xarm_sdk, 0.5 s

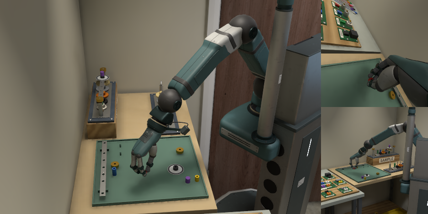R 72 628 857, 0 0 -100, 5 100 0, 5, tips 15 36 125, 25 55 126, 7 56 125. Base. Camera -689 1231 1641, 65 -57 -49, -66 -75 0
arm.set_servo_cartesian([72.2, 628.1, 857.1, 179.8, -0.1, 177.4])
arm.set_gripper_position(45)
arm.move_thumb(15.2, 35.7, 124.6)
arm.move_index(24.7, 55.4, 125.5)
arm.move_middle(6.8, 56.0, 125.2)
base.move(0.0, 0.0, 0.0)

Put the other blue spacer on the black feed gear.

arm.set_servo_cartesian([151.1, 539.0, 874.7, 180.3, 0.1, 168.6])
arm.set_gripper_position(0)
arm.move_thumb(17.1, 42.6, 122.6)
arm.move_index(22.7, 51.4, 123.5)
arm.move_middle(6.4, 53.3, 124.5)
